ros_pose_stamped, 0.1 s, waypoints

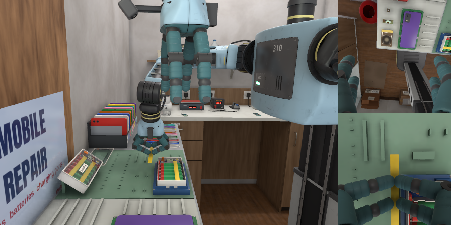R 430 -164 53, -2 -28 -96, -100 9 0, 0, tips 19 -7 109, 19 7 108, -19 9 110, -19 -9 110. L 403 250 314, 0 0 -100, 0 -100 0, 112, tips 19 66 131, 19 -66 131, -19 -66 131, -19 66 131. Base. Camera 467 616 351, -12 -97 -20, -99 12 1
right_pose: {position: {x: 0.4297, y: -0.1642, z: 0.0532}, orientation: {x: 0.666, y: -0.732, z: 0.097, w: 0.104}}
right_gripper: {position: 0.0000}
right_thumb: {thumb_x: 0.0185, thumb_y: -0.0072, thumb_z: 0.1087}
right_index: {index_x: 0.0186, index_y: 0.0069, index_z: 0.1081}
right_middle: {middle_x: -0.0186, middle_y: 0.0091, middle_z: 0.1095}
right_ring: {ring_x: -0.0186, ring_y: -0.0092, ring_z: 0.1096}
left_pose: {position: {x: 0.4025, y: 0.2505, z: 0.3139}, orientation: {x: -1.000, y: 0.000, z: 0.001, w: 0.001}}
left_gripper: {position: 0.1117}
left_thumb: {thumb_x: 0.0186, thumb_y: 0.0661, thumb_z: 0.1310}
left_index: {index_x: 0.0186, index_y: -0.0661, index_z: 0.1310}
left_middle: {middle_x: -0.0186, middle_y: -0.0661, middle_z: 0.1310}
left_ring: {ring_x: -0.0186, ring_y: 0.0661, ring_z: 0.1310}
base: {forward: 0.0000, left: 0.0000, turn_left: 0.000}

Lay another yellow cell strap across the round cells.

right_pose: {position: {x: 0.3910, y: -0.0891, z: 0.0486}, orientation: {x: 0.669, y: -0.729, z: 0.096, w: 0.105}}
right_thumb: {thumb_x: 0.0185, thumb_y: -0.0069, thumb_z: 0.1072}
right_index: {index_x: 0.0186, index_y: 0.0052, index_z: 0.1068}
right_middle: {middle_x: -0.0186, middle_y: 0.0041, middle_z: 0.1065}
right_ring: {ring_x: -0.0186, ring_y: -0.0042, ring_z: 0.1066}
left_pose: {position: {x: 0.4023, y: 0.2505, z: 0.3142}, orientation: {x: -1.000, y: 0.000, z: 0.000, w: 0.000}}
